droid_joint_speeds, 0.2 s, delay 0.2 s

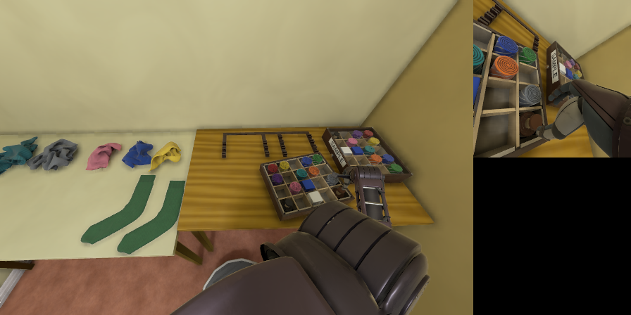R joints -28 28 57 94 22 -65 14, 166 -622 944, -13 -7 -99, 50 -87 0, 51, tips 13 8 105, 20 71 106, 5 72 105, -8 34 55, -18 32 49. Torso joints 828. Base. Camera 113 -43 1548, 54 -32 -78, -52 -85 0

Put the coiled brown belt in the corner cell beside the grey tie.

[-0.12, 0.46, -0.04, -0.04, 0.84, 0.00, -0.37, 0.07, 0.000, 0.000, 0.000, 0.000, 0.000, 0.000, 0.000, 0.000, 0.000, 0.000, 0.000, 0.000, 0.000, 0.000, 0.000, -0.002, 0.000, 0.000, 0.00]
